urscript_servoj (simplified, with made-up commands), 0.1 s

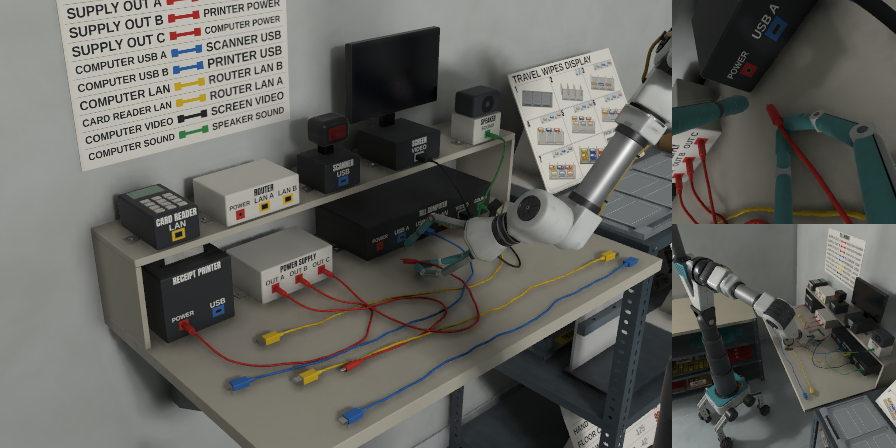R joints 41 83 -103 105 -38 -43 -45, 492 -506 875, 79 -22 -57, -56 14 -82, 26, tips 0 -45 199, 5 3 200, -6 3 200. Torso joints 483. Base. Camera 107 860 1621, 35 -84 -42, -93 -38 -1
servoj([0.7120, 1.4512, -1.7922, 1.8387, -0.6588, -0.7588, -0.7806])
rq_move(217)
set_thumb([0.000, -0.045, 0.199])
set_index([0.005, 0.003, 0.200])
set_middle([-0.006, 0.003, 0.200])
set_torso([0.483])
set_base([0.000, 0.000, 0.0000])

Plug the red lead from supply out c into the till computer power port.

servoj([0.7993, 1.4868, -1.7761, 1.9279, -0.2455, -0.6510, -1.1480])
rq_move(219)
set_index([0.005, 0.003, 0.199])
set_middle([-0.006, 0.003, 0.199])
set_base([0.000, 0.000, -0.0001])
